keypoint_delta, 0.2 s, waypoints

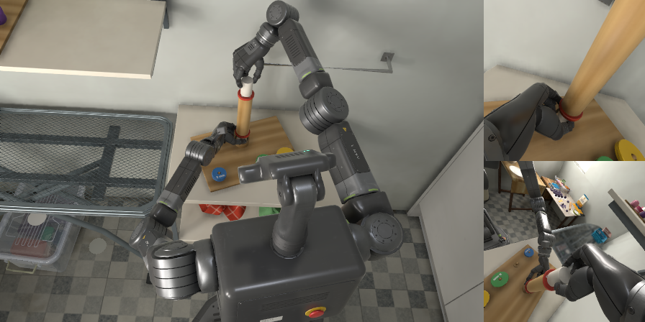R 68 906 915, 0 100 0, -88 0 -47, 19, tips 15 23 124, 15 69 126, 6 44 74, -10 40 66, -22 39 59. L 64 1169 913, 81 54 23, 28 0 -96, 16, tips 16 -25 124, 15 -69 126, 7 -45 63, -10 -43 56, -22 -42 51. Base. Camera 1217, 5 82 57, 100 -6 0

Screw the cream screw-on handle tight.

R502500500484500491516500509t506541483i507460481m500500495r500500495l501501496 L500500500496500515505500486t505460482i508542479m500500500r500500500l500500500 B500500500
